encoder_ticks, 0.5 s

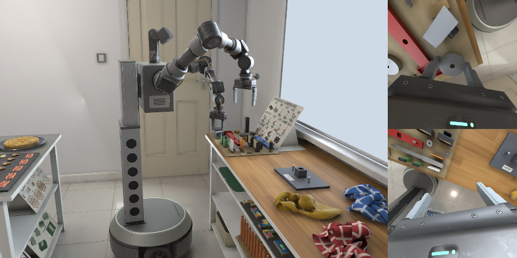R joints -28 138 27 110 -64 34 113, 460 -420 320, 0 0 -100, 48 -88 0, 110. L joints 101 -1 -127 96 -52 8 -130, 486 43 49, 0 0 -100, -70 72 0, 58. Torso joints 693. Base. Camera -269 -1992 629, 27 93 -26, 96 -27 0
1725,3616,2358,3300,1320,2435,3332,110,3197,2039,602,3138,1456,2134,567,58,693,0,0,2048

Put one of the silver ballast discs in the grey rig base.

1725,3616,2358,3302,1320,2435,3332,110,3228,2052,650,3048,1393,2220,731,48,693,0,0,2048
